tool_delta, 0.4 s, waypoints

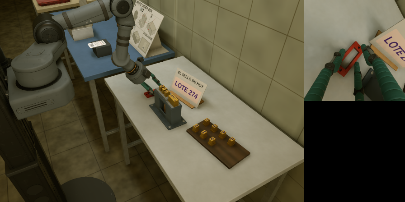R -5 775 1055, 51 81 28, 71 -59 39, 52. Base. Camera 1601, -2 63 78, 100 3 0

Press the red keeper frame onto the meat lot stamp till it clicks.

R499501500500500500497 B500500500
